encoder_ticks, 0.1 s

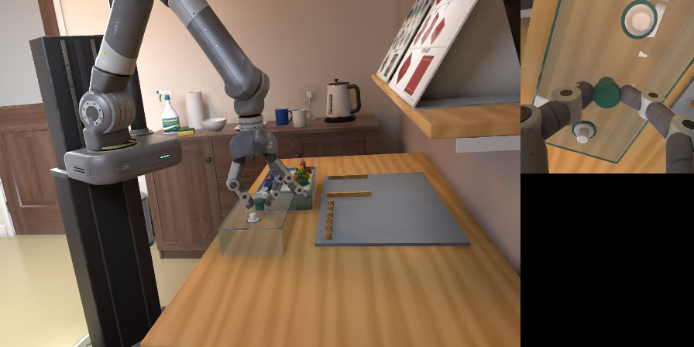R joints -23 23 -8 121 -5 42 -53, 495 128 97, 0 1 -100, 61 80 1, 24, tips 0 -25 175, 30 104 173, 0 22 177, -30 108 170. Torso joints 703. Base. Camera 1184 -564 422, -67 69 -26, 73 68 -9
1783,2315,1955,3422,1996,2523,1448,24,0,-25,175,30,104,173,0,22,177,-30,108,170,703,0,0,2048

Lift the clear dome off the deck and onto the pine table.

1783,2313,1955,3422,1996,2523,1448,24,0,-27,175,30,104,174,0,24,177,-30,109,170,703,0,0,2048
